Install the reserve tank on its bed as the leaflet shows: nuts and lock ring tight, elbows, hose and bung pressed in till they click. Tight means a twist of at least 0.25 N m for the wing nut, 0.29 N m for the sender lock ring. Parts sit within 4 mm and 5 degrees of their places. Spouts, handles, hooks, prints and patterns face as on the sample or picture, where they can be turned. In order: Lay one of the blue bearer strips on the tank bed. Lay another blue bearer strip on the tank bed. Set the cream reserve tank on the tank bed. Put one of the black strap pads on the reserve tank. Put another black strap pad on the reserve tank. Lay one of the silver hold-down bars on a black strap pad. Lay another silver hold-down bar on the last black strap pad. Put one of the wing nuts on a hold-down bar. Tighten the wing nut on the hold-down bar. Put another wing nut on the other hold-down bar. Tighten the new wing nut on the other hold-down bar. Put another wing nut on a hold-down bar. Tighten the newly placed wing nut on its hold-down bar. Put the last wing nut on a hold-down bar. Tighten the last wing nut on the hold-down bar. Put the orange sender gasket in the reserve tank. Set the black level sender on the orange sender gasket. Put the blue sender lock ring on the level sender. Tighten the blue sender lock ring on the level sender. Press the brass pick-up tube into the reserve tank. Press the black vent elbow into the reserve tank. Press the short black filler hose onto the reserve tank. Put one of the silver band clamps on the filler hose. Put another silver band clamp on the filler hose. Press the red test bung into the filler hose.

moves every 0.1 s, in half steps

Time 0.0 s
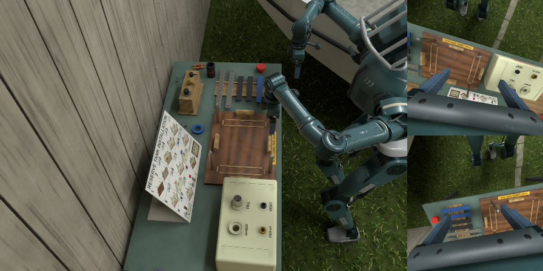C551 R585818603499600501493500400110e621775667 L547810514500600499494499400110e587771454

hold
L499500496500498500500
L498498488500494500500
L499496473500486500500
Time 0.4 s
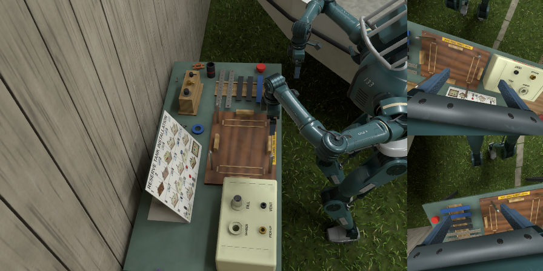C551 R585818603499600500493500400110e621775667 L547809513500600499497499400110e588772453

L497494458500480500500
L494492445500474500500
L495492437500468500500
L494492433500466500500
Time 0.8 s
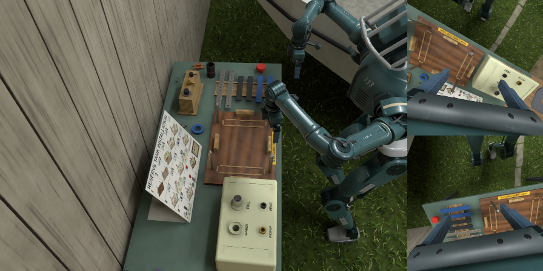C551 R585818603499600500493500400110e621775667 L546808500500600500518500402110e592772446

L493490431500466500500
L493490431500464500500
L495490430500464500500
L493490431500466500500
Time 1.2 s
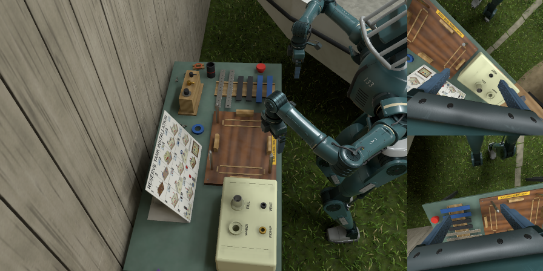C551 R585818603499600500493500400110e621775667 L545806485500600500543500410110e597773438

L493490431500466500500
L494492435499468498500
L496494444499470498500
L497494458498478501500e519492485
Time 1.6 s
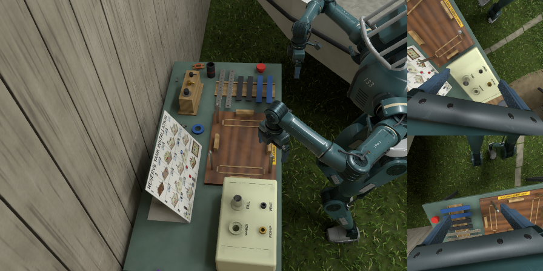C551 R585818603499600500493500400110e621775667 L544804472500600500562500422110e602773433

L497496471498486501500e512494490
L497498484500492500500
L499500493
hold
